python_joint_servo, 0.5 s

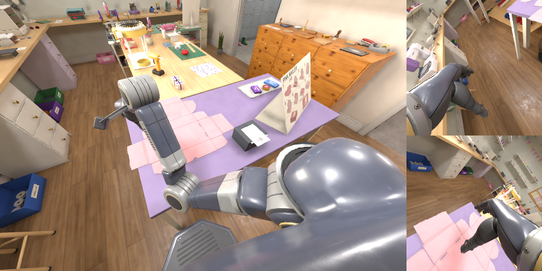R joints -43 54 21 96 -20 -98 -16, 542 21 1003, 20 -3 -98, 89 43 16, 96, tips 15 -12 123, 21 106 124, 4 106 125, -13 107 122, -28 104 102. L joints 97 60 -39 102 73 -105 -16, 328 506 992, 0 0 -100, -100 0 0, 96, tips 15 12 123, 21 -106 124, 4 -106 125, -13 -107 122, -28 -104 102. Torso joints 506. Base. Head -28 50. Camera 100 -33 1362, 56 -30 -77, -47 -88 0
right.servo_j([-0.756, 0.947, 0.359, 1.668, -0.352, -1.710, -0.279])
right.gripper.move(0.096)
right.move_thumb(0.015, -0.012, 0.123)
right.move_index(0.021, 0.106, 0.124)
right.move_middle(0.004, 0.106, 0.125)
right.move_ring(-0.013, 0.107, 0.122)
right.move_little(-0.028, 0.104, 0.102)
left.servo_j([1.696, 1.055, -0.687, 1.789, 1.278, -1.828, -0.272])
left.gripper.move(0.096)
left.move_thumb(0.015, 0.012, 0.123)
left.move_index(0.021, -0.106, 0.124)
left.move_middle(0.004, -0.106, 0.125)
left.move_ring(-0.013, -0.107, 0.122)
left.move_little(-0.028, -0.104, 0.102)
torso.move(0.506)
base.move(0.000, 0.000, 0.000)
head.move(-0.489, 0.879)

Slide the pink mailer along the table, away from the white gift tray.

right.servo_j([-0.386, 0.914, -0.006, 1.633, 0.134, -1.702, -0.525])
left.servo_j([1.696, 1.056, -0.686, 1.788, 1.279, -1.828, -0.272])
